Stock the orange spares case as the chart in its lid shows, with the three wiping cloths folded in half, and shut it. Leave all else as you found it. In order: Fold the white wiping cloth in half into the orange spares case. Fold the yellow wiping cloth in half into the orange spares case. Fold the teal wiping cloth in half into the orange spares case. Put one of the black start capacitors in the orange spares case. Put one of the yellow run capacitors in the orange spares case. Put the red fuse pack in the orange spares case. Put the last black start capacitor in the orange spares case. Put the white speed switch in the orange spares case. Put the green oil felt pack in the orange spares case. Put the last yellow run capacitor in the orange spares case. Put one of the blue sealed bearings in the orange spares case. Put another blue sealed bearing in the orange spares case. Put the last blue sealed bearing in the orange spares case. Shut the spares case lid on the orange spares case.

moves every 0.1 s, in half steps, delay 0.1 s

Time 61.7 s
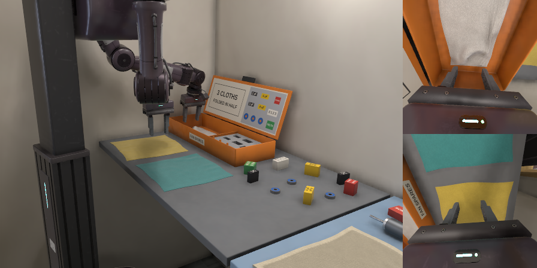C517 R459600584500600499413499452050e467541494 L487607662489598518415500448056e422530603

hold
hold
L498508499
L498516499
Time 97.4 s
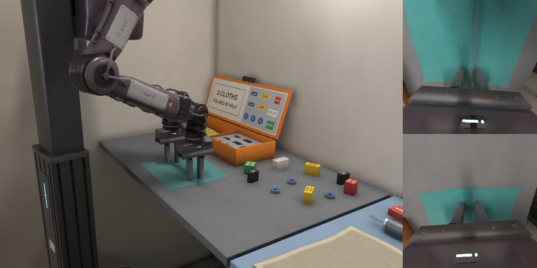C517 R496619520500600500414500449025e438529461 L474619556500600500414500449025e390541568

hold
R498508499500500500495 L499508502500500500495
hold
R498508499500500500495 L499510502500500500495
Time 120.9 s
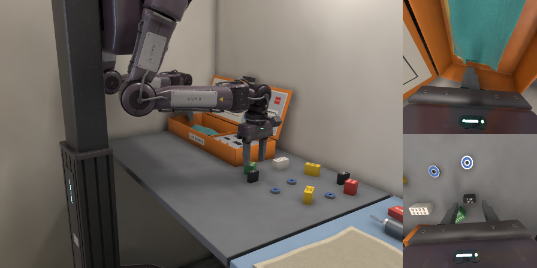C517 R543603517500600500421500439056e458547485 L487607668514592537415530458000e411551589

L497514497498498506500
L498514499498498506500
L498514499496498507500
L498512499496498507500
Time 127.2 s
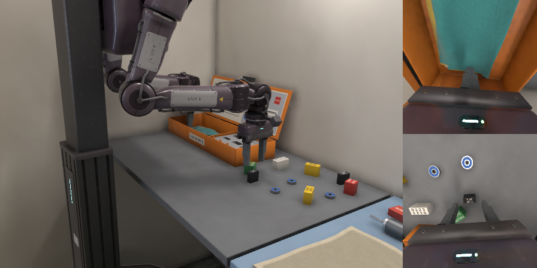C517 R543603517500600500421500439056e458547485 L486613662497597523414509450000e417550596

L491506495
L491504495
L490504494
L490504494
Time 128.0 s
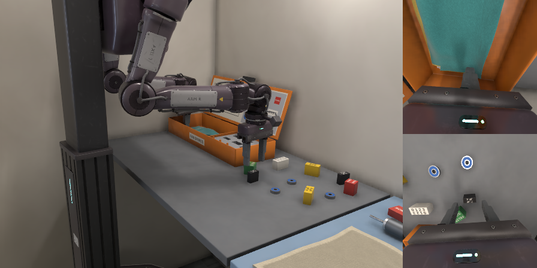C517 R543603517500600500421500439056e458547485 L482615660496597522414508450000e414551594

L490502494
L488502492
L488502492
L490502494
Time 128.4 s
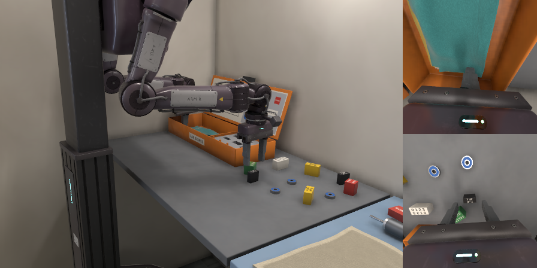C517 R543603517500600500421500439056e458547485 L480615658496597522414508450000e412551592

L490502494
L488502495
L488502495
L490502494
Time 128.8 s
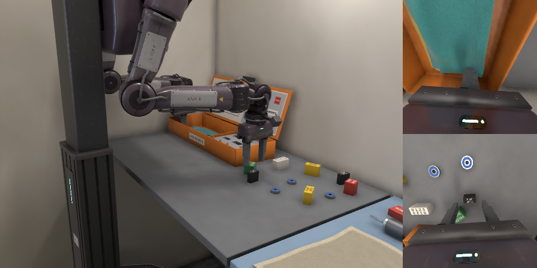C517 R543603517500600500421500439056e458547485 L478615657496597522414508450000e410551591

L490502494
L490502494
L490502494
L490502494
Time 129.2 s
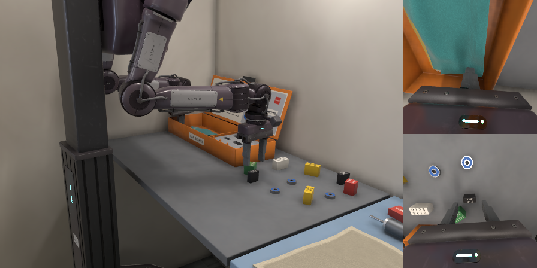C517 R543603517500600500421500439056e458547485 L475615656496597522414508450000e407551589

L491502495
L493502496
hold
hold
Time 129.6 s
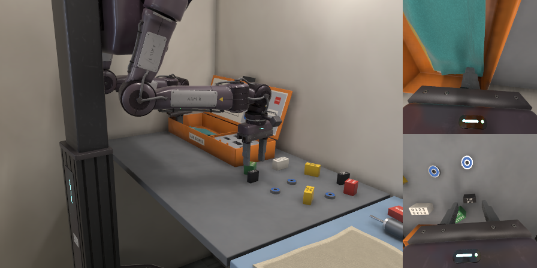C517 R543603517500600500421500439056e458547485 L474615655496597522414508450000e406550588

hold
hold
L500492500
L502480501498500499500
L503470503
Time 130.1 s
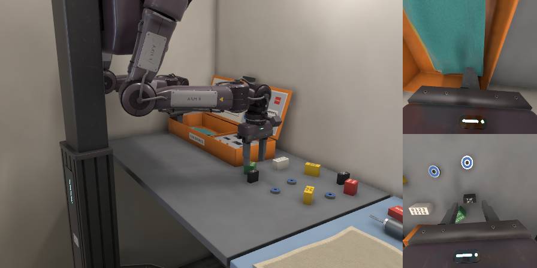C517 R543603517500600500421500439056e458547485 L474613655496597522414508450000e406550589

L506462502498500499500
L510460504498500499500
L513462503497500497500
L514466502
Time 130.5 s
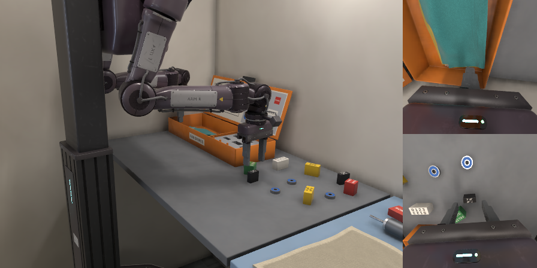C517 R543603517500600500421500439056e458547485 L476605656497598521414508449000e406550591

L514470502498500499500
L510480504498500499500
L509486502
hold
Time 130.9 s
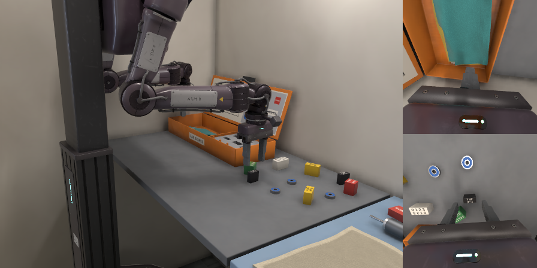C517 R543603517500600500421500439056e458547485 L479599656499598519414509449000e407550593

hold
hold
L509500484497498500500
L520498467496498499500
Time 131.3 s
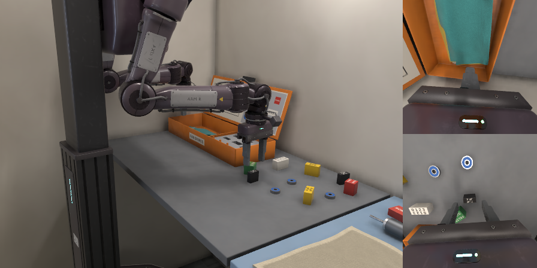C517 R543603517500600500421500439056e458547485 L479598656498598519414509449000e408550594

L530496454493496499500
L537496442493496499500
L541498438493496499500
L540500439490496499500
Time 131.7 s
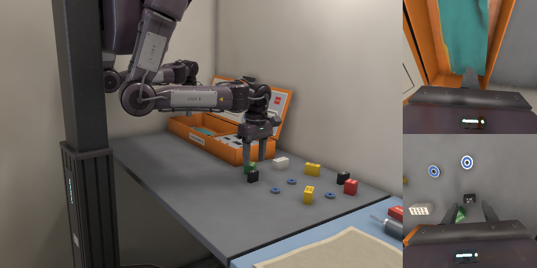C517 R543603517500600500421500439056e458547485 L487597645499599514416506446000e410550595

L540500439490496499500
L541500438491496498500
L542504436491496498500
L544508435491496498500
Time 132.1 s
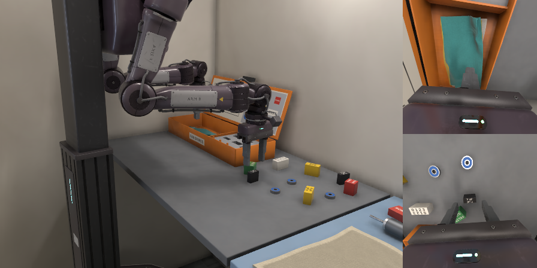C517 R543603517500600500421500439056e458547485 L496597631499600507418503443000e414550594

L542512436491496498500
L539518441493496499500
L530524454494498498500
L520526467496498499500
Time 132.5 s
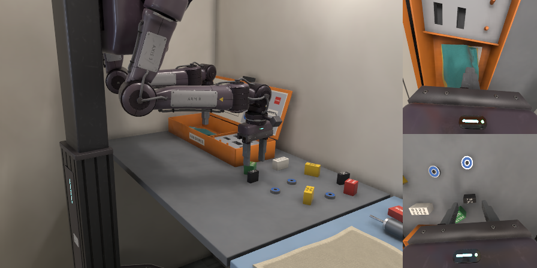C517 R543603516500600500421500439056e458547485 L505600618500600501419501441000e421551591

L508528478
L505526488
L498518496
hold
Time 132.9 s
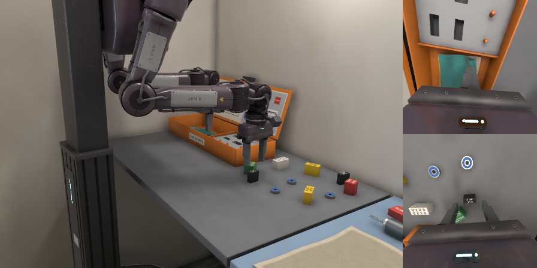C517 R543603516500600500421500439056e458547485 L508605614500600500420500440000e424551587

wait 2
L500502500
hold
L498504499
L496508499
L496510499
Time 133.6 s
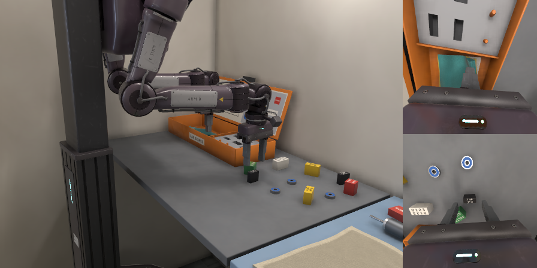C517 R543603516500600500421500439056e458547485 L508606614500600500420500440000e424551587

L496510499
L496512499
L494514498
L494512498
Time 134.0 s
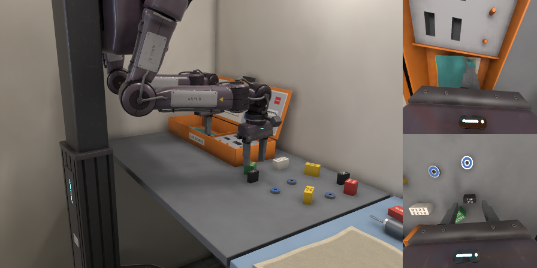C517 R543603516500600500421500439056e458547485 L507608613500600500420500440000e424551585

L494512498
L496514499
L496514499
L495512496498502499500
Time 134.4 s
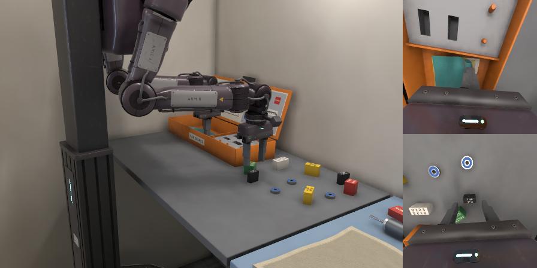C517 R543603516500600500421500439056e458547485 L506610613500600500420500440000e423551584

L495510496
L496510499
L496512499
L494514498
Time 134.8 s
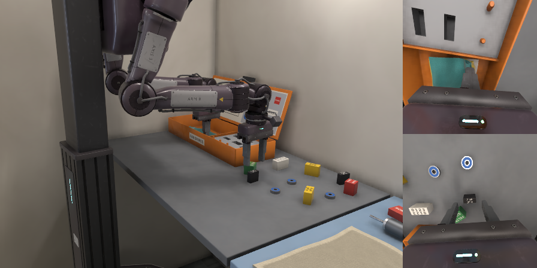C517 R543603516500600500421500439056e458547485 L505612612500600499419500441000e423551582

L494514498
L496512499
L496510499
L496510499
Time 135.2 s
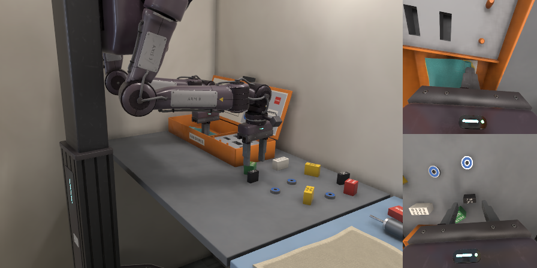C517 R543603516500600500421500439056e458547485 L505615612500600499419500441000e423551581

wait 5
L499504502
hold
hold
L498492499
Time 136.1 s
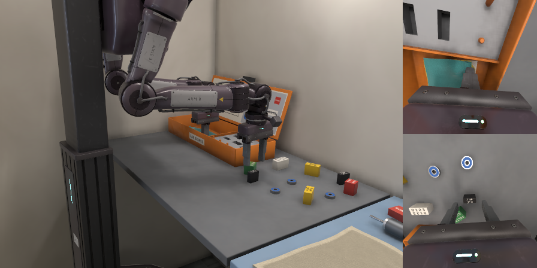C517 R543603516500600500421500439056e458547485 L504616612500600499419500441000e423551581

L498478499501498498500
L497466500
L497460500502500501500
L496456499
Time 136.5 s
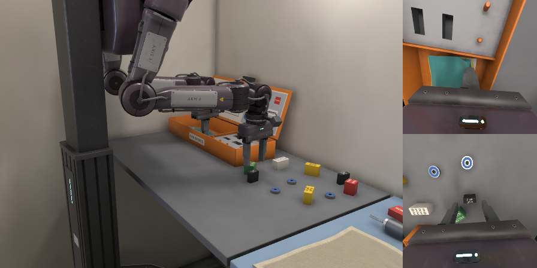C517 R543603516500600500421500439056e458547485 L504608612500600500420500440000e420551584

L493456499
L492462501e484500521
L490468502e487500518
L489476501
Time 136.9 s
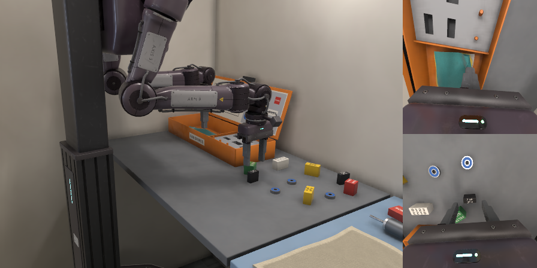C517 R543603516500600500421500439056e458547485 L503599612500600501420500440000e417551589

L493484499
L496494502
hold
hold
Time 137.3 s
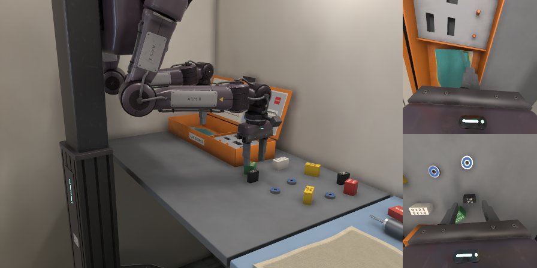C517 R543603516500600500421500439056e458547485 L502597612500600500420500440000e416551590

L498502499
L496500499
L482496500
L462492501
L442490502500502500500
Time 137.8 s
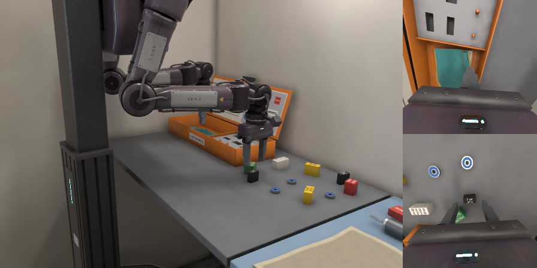C517 R543603516500600500421500439056e458547485 L500596612500600500420500440000e415551590

L426488502500504500500
L421490500500504500500
L422496498500504500500
L423500497500504500500
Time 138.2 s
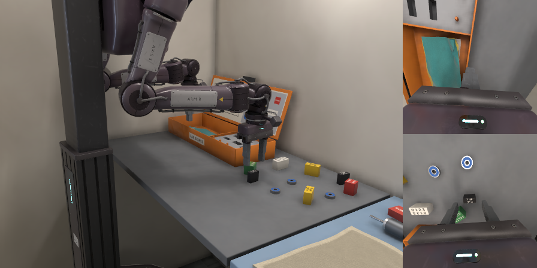C517 R543603516500600500421500439056e458547485 L486593612500600500418500442000e401550588

L423502497500504500500
L423504494500504500500
L423506491500504500500
L430506492500504500500
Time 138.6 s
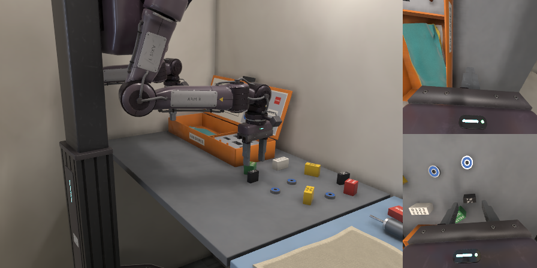C517 R543603517500600500421500439056e458547485 L468593611501600500417501445000e386545581

L440506493
L456508493502502501500
L469508496
L484504500500502500500
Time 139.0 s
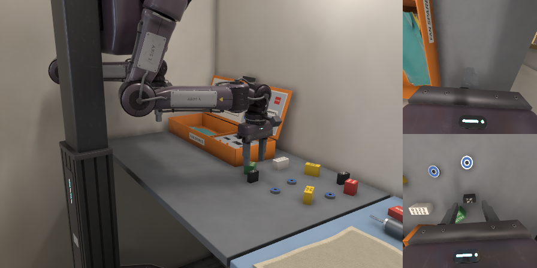C517 R543603516500600500421500439056e458547485 L455594610501600500415501447000e376539571

hold
L497502500
hold
R498504499
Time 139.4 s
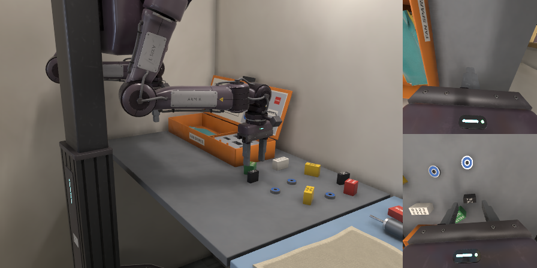C517 R543603517500600500421500439056e458547485 L453594610501600500415501448000e376538569

R498510499
R498520499 L498504499
R499528502
R499534502
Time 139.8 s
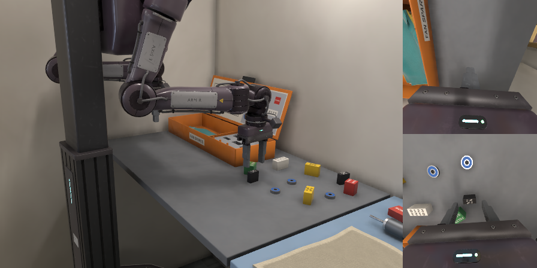C517 R543605516500600500421500439056e458547485 L453594610501600500415501448000e376538569

R500534500500502500500
R498528499
R500522500
R497516500
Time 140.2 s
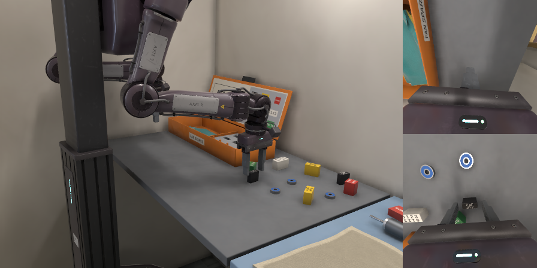C517 R543612517500600500420500439056e460547483 L453594610501600500415501448000e376538569

R499508502
hold
hold
R498502499
R498502499500500500497
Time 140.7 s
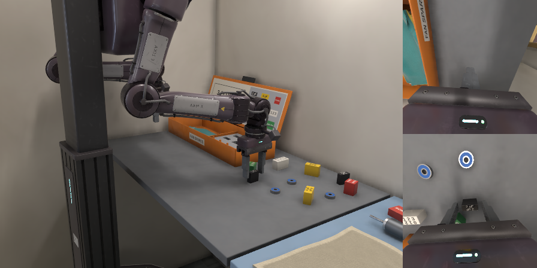C517 R543614517500600500421500439056e460547483 L453594610501600500415501448000e376538569

hold
hold
hold
R500502500500500500497
hold
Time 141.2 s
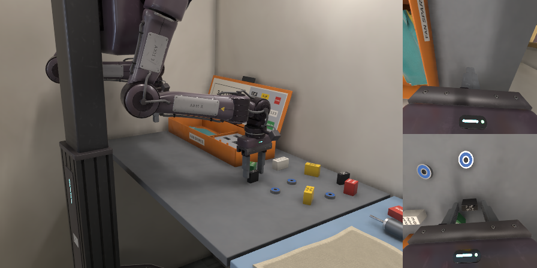C517 R543614517500600500420500439050e460547483 L453594610501600500415501448000e376538569

R498502499500500500497
hold
R498502499500500500497
hold
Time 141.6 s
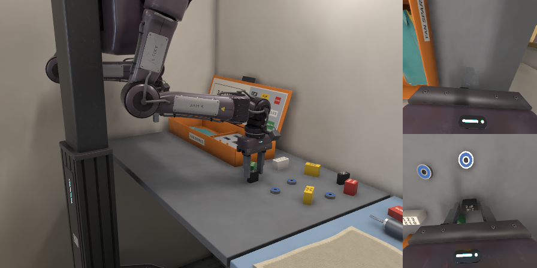C517 R543614517500600500421500439044e460547483 L453594610501600500415501448000e376538569

R500502500500500500497
hold
R497502500501500498497
hold
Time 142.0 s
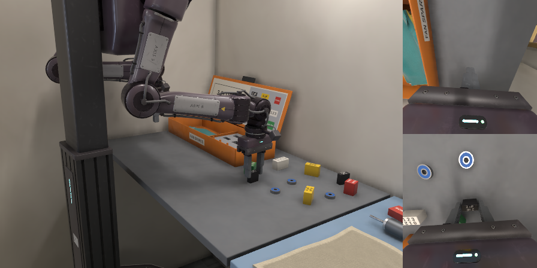C517 R543614517500600500420500439038e461548483 L453594610501600500415501448000e376538569

R498502499500500500497
hold
hold
hold
hold
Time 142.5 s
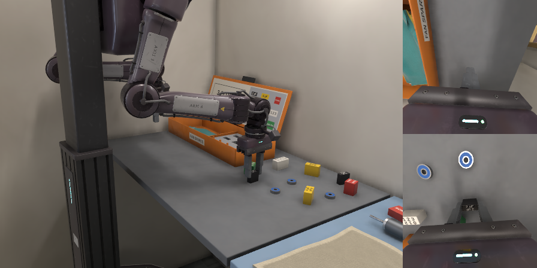C517 R543614517500600500420500439037e460547483 L453594610501600500415501448000e376538569

hold
R498492499
R498482499
R499474502
R499466502
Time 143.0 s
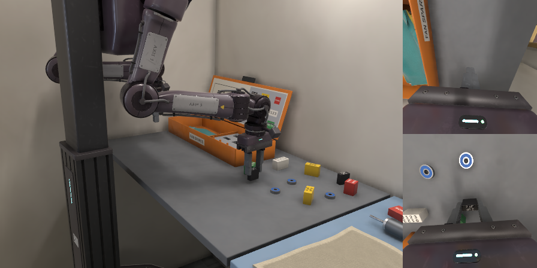C517 R543611517500600500420500439037e460547483 L453594610501600500415501448000e376538569

R498466499
R500472497
R498480499
R500486500
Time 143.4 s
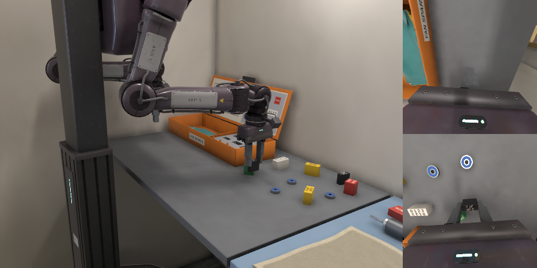C517 R543603517500600500420500439037e458547486 L453594610501600500415501448000e376538569

hold
hold
hold
hold
R498500499 L498500499
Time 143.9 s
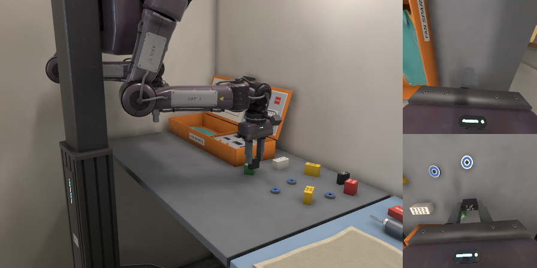C517 R543602517500600500420500439037e458547486 L453594610501600500415501448000e376538569

R498490499e500490500 L498490499e494488516
R497476500e500472500 L497476500e495472514
R499464502e500460503 L497464500e496460510
R498462499e500458503 L498462499e496456507
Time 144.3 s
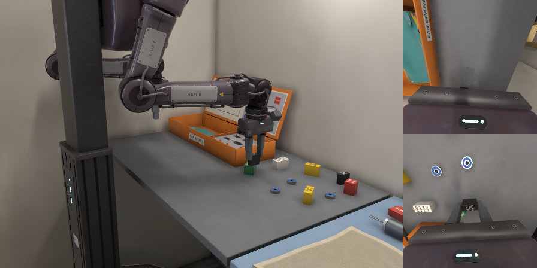C517 R542598517500600500420500439037e458544485 L453590610501600500415501448000e375536570

R498468499e500464503 L498470499e496464507
R498484499e500480503 L498486499e496480510
Re499496504 Le495494512
hold
